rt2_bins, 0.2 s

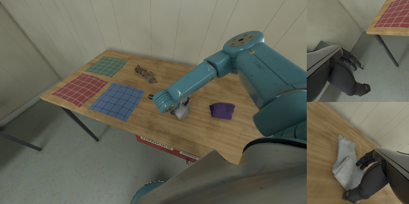R 407 -323 837, 4 -18 -98, 22 -96 18, 73, tips 15 3 124, 21 91 126, 4 91 125. L 516 380 952, 0 0 -100, -95 -30 1, 50, tips 15 -14 124, 21 -79 125, 4 -79 125. Base. Head -28 50. Camera 155 -36 1312, 57 -30 -77, -47 -88 0

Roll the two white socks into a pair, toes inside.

0 128 127 122 135 129 128 75 128 133 128 127 127 128 128 127 128 128 128 128 128 128 128 122 128 128 128 128 128 128 128 128 128 128 128 128 128 128
